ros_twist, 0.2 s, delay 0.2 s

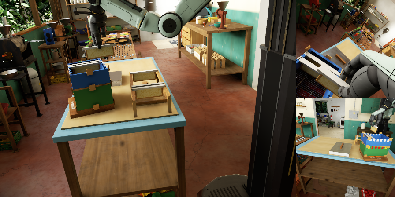R 691 -323 1183, -1 1 -100, 14 -99 -1, 13, tips 20 40 148, 31 72 150, 8 71 150, -14 52 67. Base. Camera 593 923 1403, -9 -91 -40, -99 14 -8

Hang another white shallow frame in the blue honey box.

twist: {linear: {x: 0.136, y: 0.002, z: -0.034}, angular: {x: 0.02, y: -0.02, z: 0.09}}
gripper: {position: 0.000}
thumb: {thumb_x: 0.000, thumb_y: 0.000, thumb_z: 0.000}
index: {index_x: 0.000, index_y: 0.000, index_z: 0.000}
middle: {middle_x: 0.000, middle_y: 0.000, middle_z: 0.000}
ring: {ring_x: 0.000, ring_y: 0.000, ring_z: 0.000}
cmd_vel: {linear: {x: 0.000, y: 0.000}, angular: {z: 0.00}}
